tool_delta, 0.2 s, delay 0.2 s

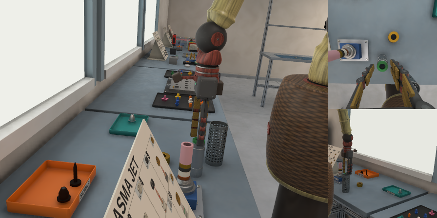R 130 329 778, 1 100 0, 2 0 100, 53. Camera 460, 2 31 95, 100 -8 0

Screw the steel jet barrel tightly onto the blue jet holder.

R501500540500500500500
